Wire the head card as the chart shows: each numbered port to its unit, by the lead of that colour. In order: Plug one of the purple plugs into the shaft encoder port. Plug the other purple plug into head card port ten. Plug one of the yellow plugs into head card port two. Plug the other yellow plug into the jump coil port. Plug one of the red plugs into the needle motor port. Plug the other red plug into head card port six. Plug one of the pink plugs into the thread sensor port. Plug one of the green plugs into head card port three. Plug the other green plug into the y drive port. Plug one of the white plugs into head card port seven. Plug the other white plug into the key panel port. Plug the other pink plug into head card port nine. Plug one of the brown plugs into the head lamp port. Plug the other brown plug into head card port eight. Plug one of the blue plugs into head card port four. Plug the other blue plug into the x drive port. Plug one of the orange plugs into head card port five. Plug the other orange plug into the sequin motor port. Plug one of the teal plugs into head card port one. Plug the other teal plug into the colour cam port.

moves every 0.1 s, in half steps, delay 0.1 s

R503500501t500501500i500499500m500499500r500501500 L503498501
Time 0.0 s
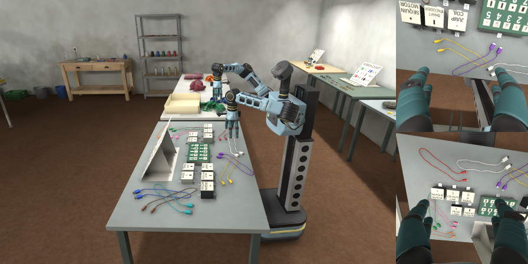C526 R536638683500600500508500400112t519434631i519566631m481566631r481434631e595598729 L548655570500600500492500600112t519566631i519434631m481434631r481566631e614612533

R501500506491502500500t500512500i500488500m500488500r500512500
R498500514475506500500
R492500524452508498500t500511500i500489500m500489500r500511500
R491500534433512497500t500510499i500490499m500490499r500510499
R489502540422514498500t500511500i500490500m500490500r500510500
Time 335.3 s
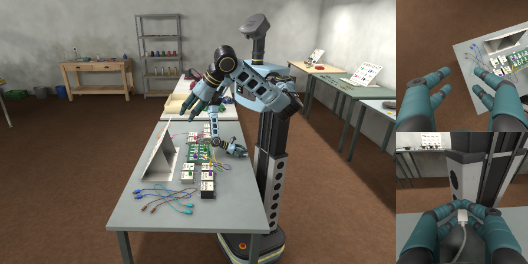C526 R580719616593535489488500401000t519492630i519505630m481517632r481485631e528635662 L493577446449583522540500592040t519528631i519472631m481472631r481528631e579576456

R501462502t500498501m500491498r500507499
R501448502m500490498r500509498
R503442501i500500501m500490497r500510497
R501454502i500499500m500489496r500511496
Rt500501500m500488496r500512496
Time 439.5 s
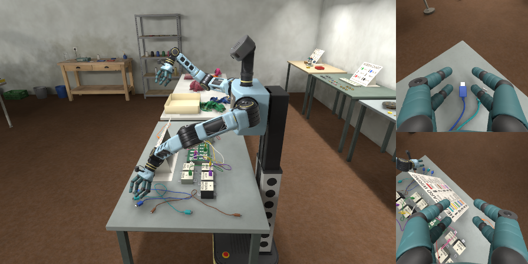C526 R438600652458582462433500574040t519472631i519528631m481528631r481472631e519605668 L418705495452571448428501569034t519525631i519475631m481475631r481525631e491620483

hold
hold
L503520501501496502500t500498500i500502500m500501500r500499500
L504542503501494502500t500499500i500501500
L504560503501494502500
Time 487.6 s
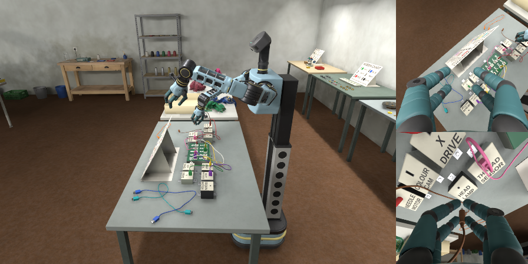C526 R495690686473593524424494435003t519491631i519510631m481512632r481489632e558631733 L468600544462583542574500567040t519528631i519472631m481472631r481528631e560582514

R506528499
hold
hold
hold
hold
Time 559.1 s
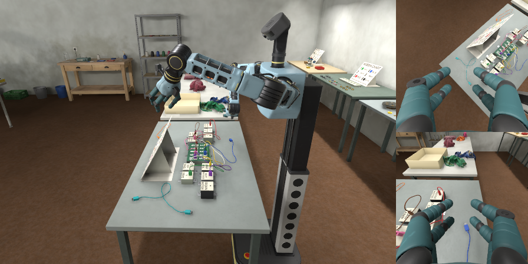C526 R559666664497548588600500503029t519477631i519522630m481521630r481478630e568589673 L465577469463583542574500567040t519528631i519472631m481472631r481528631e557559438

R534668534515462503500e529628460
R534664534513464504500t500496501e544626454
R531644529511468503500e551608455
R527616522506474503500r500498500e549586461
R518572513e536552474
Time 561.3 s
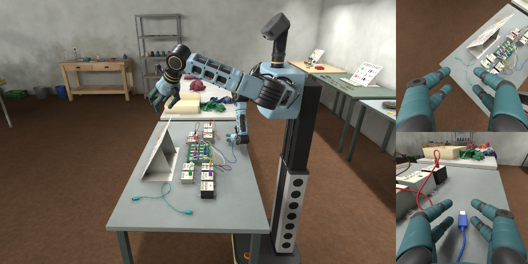C526 R564715672476534591597500526032t519476631i519524631m481524631r481476631e577627655 L465577469463583542574500567040t519528631i519472631m481472631r481528631e557559438

R503520501
R503510501
hold
R502502499
Rt500505500i500495500m500494500r500505500
hold
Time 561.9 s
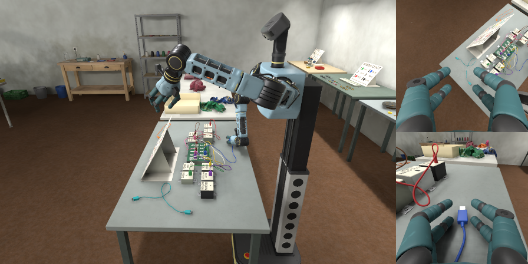C526 R564719672476534591597500526032t519476631i519524631m481524631r481476631e577630652 L465577469463583542574500567040t519528631i519472631m481472631r481528631e557559438

Rt500505500i500495500r500505500
Rt500505500i500495500m500494500r500505500
Rt500505500i500495500m500494500r500505500
Rt500505500i500495500m500494500r500506500
Rt500505500i500495500m500493500r500506500
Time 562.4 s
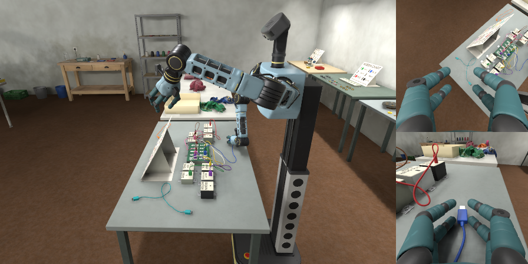C526 R564719672476534591597500526017t519483631i519517631m481518632r481481631e577630652 L465577469463583542574500567040t519528631i519472631m481472631r481528631e557559438

Rt500505500i500495500m500496499r500501500
Rt500505500i500495500m500498499r500501499
Rt500505500i500495500
Rt500505500i500495500
Rt500505500i500495500
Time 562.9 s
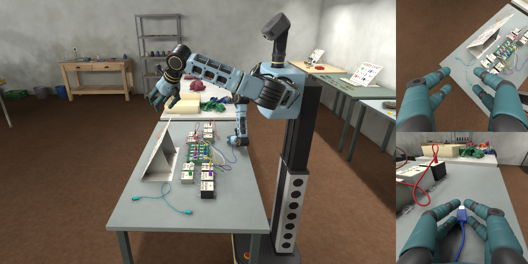C526 R564719672476534591597500526003t519491631i519510631m481516632r481482632e577630652 L465577469463583542574500567040t519528631i519472631m481472631r481528631e557559438

Rt500503498i500495498m500492497r500507498
Rt500511493i500482490m500478490r500520491
Rt500515491i500476485m500472486r500527487
Rt500510494i500483490m500478490r500522491
Rt500500499i500496497m500488496r500513497
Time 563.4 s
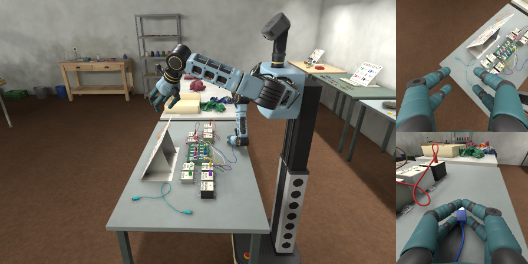C526 R564719672476534591597500526000t519495630i519506630m481514631r481484631e577630652 L465577469463583542574500567040t519528631i519472631m481472631r481528631e557559438

R503496501t500494501i500505501m500496500r500507500
R503488501t500494501i500506501r500506500
R501474502t500495501m500494499r500508499
R501460502t500498501m500492499
R501448502m500491498r500510498
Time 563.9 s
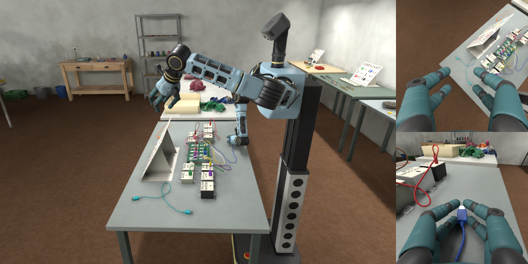C526 R564717672476534591597500526005t519489630i519510631m481516633r481484633e577629653 L465577469463583542574500567040t519528631i519472631m481472631r481528631e557559438

R501442502m500490497r500510497
R503456501m500489496r500511496
R501474502t500501500i500499500m500488496r500512496
Rm500487495r500513495
R501496502m500486495r500514495
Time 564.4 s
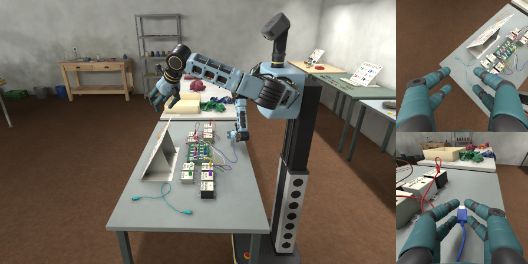C526 R564708672476535591597500526007t519489631i519511631m481516633r481484633e577623660 L465577469463583542574500567040t519528631i519472631m481472631r481528631e557559438

Rm500485494r500515494
Rm500484494
R498486501496500500500m500483493r500516493
R495462503490502498500r500517493
R483428507479504495500m500482492r500518492
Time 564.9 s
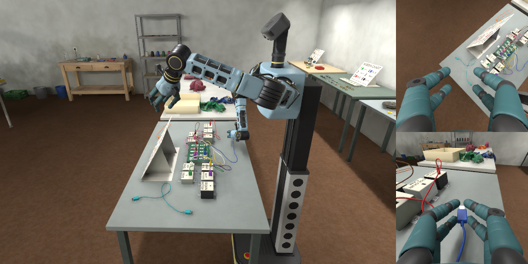C526 R563707672476535590597500526005t519489631i519510631m481516633r481485633e577622660 L465577469463583542574500567040t519528631i519472631m481472631r481528631e557559438

R471396509466508491500m500481491r500519492
R454386511451510489500m500480491
R439394509440514489500m500479491r500520491
R429414510434514490500m500479490r500521490
R421434509429514490500m500478490r500522490
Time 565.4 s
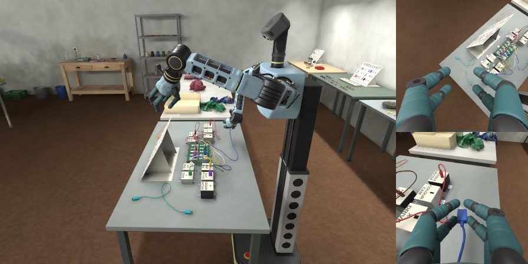C526 R556688674486562577598499519005t519489631i519510631m481515632r481485633e583600676 L465577469463583542574500567040t519528631i519472631m481472631r481528631e557559438

R419448509427512491500m500477489
R416456508427512493500m500476489r500523489
R422460507432512495500m500475488r500524488
R433466506440512498500
R453474504457508500500m500474487r500525487
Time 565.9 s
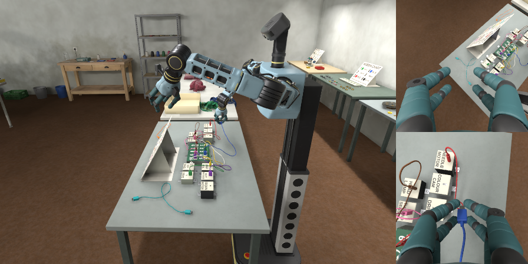C526 R540679674497592540600499510005t519489631i519510631m481515632r481485632e595583680 L465577469463583542574500567040t519528631i519472631m481472631r481528631e557559438

R472484503473504500500m500473487r500526487
Rm500472486
Rr500527486
Rm500471485r500528486
Rm500470484r500528485
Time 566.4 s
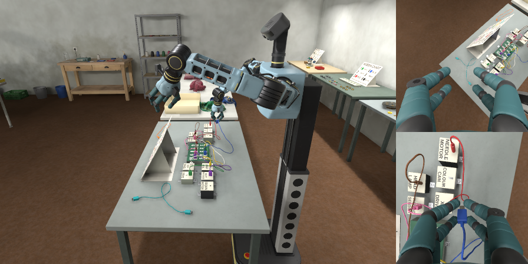C526 R535677675498597525600500507005t519489631i519510631m481515632r481485632e597582681 L465577469463583542574500567040t519528631i519472631m481472631r481528631e557559438

Rr500529485
R501500497m500469483r500530484
R502500495m500468483 B500498501
R503498492m500468482r500531483 B500497501
R503498492m500467481 B500496500
R502500490m500466481r500532482 B500495500
R502500486m500466480 B500494500
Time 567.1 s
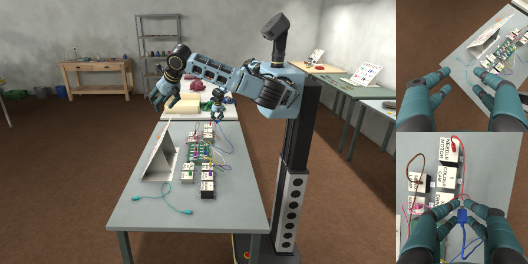C526 R535677674498597526600500507005t519489631i519510631m481515632r481485632e597582682 L465577470463583542574500567040t519528631i519472631m481472631r481528631e557559439

R501500484m500465480r500533481 B500493500
R501500481m500465479r500534480 B500492500
R501500477m500464479 B500491500
R500500475m500463478r500535479 B500490500
R501498472m500463477 B500489500
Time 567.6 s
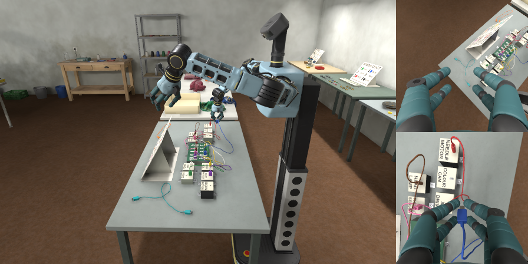C526 R535677675498597526600500508005t519489631i519510631m481515632r481485632e596582685 L465577473463583542574500567040t519528631i519472631m481472631r481528631e557559443

R500498470m500462477r500536478 B500488500
R500498470m500462476 B500487500
R499500469m500461476r500537477 B500486500
R500500466m500461475r500538476 B500486500
R500500462 B500485500
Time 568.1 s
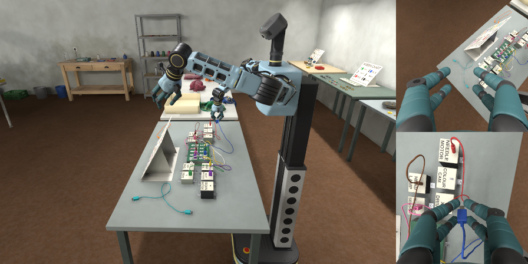C526 R535677675498597526600500508005t519489631i519510631m481515632r481485632e594583691 L466577480463583542574500567040t519528631i519472631m481472631r481528631e557559449

R499500460r500539475 B500484500
R499498460 B500484500
R499500460 B500484500
R500500457 B500483500
R499500455 B500482500
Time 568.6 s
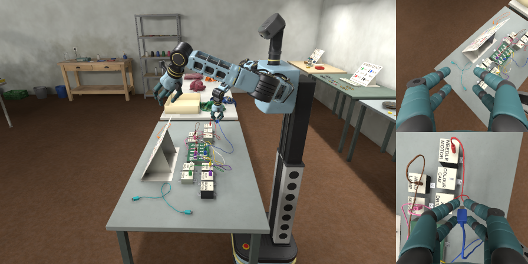C526 R535677675498597526600500507005t519489631i519510631m481515632r481485632e590585699 L466577488463583542574500567040t519528631i519472631m481472631r481528631e558559457

R499500455 B500482500
R500500457e470506495 B500482500
R500498457 B500482500
R499498455 B500482500
R501498454 B500482500
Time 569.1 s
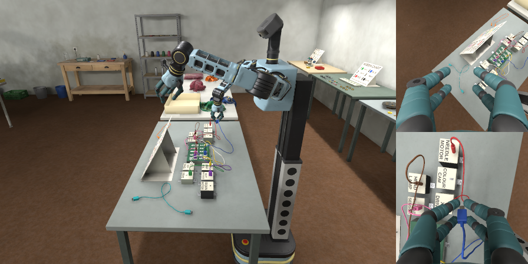C526 R535677675498597526600500508005t519489631i519510631m481515632r481485632e585587707 L466577497463583542574500567040t519528631i519472631m481472631r481528631e558559466

R500500453 B500482500
R501500454 B500482500
R499500455 B500482500
R499498455 B500483500
R500498457 B500483500
